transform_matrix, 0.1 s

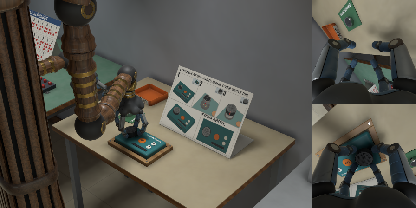R 406 59 70, 0 0 -100, 86 51 0, 68, tips 0 -44 179, 44 0 179, 0 44 179, -44 0 179. L 368 332 139, 49 16 -86, -63 -61 -47, 72, tips 0 46 179, 46 0 179, 0 -46 179, -46 0 179. Base. Camera -458 -1544 1286, 46 73 -51, 84 -54 -2
right matrix: -0.510 0.860 0.000 0.406 0.860 0.510 -0.004 0.059 -0.004 -0.002 -1.000 0.070; gripper: 0.068; thumb: 0.000 -0.044 0.179; index: 0.044 0.000 0.179; middle: 0.000 0.044 0.179; ring: -0.044 0.000 0.179
left matrix: 0.600 -0.632 0.490 0.368 -0.774 -0.613 0.157 0.332 0.201 -0.474 -0.857 0.139; gripper: 0.072; thumb: 0.000 0.046 0.179; index: 0.046 0.000 0.179; middle: 0.000 -0.046 0.179; ring: -0.046 0.000 0.179
base: 0.000 0.000 0.000

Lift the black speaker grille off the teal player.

right matrix: -0.125 0.992 0.001 0.405 0.992 0.125 -0.001 0.059 -0.001 0.001 -1.000 0.069; gripper: 0.067; index: 0.043 0.000 0.179
left matrix: 0.600 -0.632 0.490 0.368 -0.774 -0.613 0.157 0.332 0.201 -0.473 -0.858 0.139; middle: 0.000 -0.047 0.179
